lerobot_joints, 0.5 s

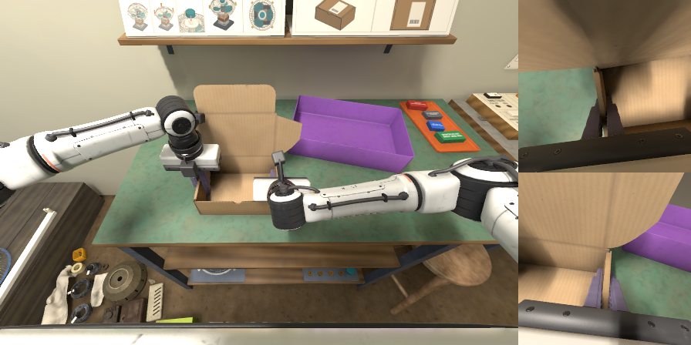R joints 67 23 -103 110 10 -85 101, 525 -53 25, 79 0 -62, -1 -100 0, 10. L joints 70 35 -81 95 74 -88 58, 473 158 16, 0 0 -100, -1 -100 0, 8. Torso joints 351. Base. Head 0 52. Camera 146 0 514, 62 0 -78, 0 -100 0
{"right_j1.pos": 66.5, "right_j2.pos": 22.9, "right_j3.pos": -102.5, "right_j4.pos": 110.2, "right_j5.pos": 9.5, "right_j6.pos": -85.2, "right_j7.pos": 100.9, "right_grip.pos": 8, "left_j1.pos": 70.3, "left_j2.pos": 35.4, "left_j3.pos": -81.5, "left_j4.pos": 95.1, "left_j5.pos": 73.7, "left_j6.pos": -88.1, "left_j7.pos": 58.3, "left_grip.pos": 7, "t1.pos": 351.5, "forward.pos": 0.0, "left.pos": 0.0, "turn_left.pos": 0.0, "pan.pos": -0.1, "tilt.pos": 51.7}

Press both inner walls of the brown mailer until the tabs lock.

{"right_j1.pos": 65.0, "right_j2.pos": 22.5, "right_j3.pos": -104.9, "right_j4.pos": 109.5, "right_j5.pos": 2.1, "right_j6.pos": -86.0, "right_j7.pos": 103.8, "right_grip.pos": 7, "left_j1.pos": 70.3, "left_j2.pos": 34.9, "left_j3.pos": -81.7, "left_j4.pos": 94.2, "left_j5.pos": 74.0, "left_j6.pos": -88.4, "left_j7.pos": 57.4, "left_grip.pos": 18, "t1.pos": 352.0, "forward.pos": 0.0, "left.pos": 0.0, "turn_left.pos": 0.0, "pan.pos": -0.1, "tilt.pos": 51.7}
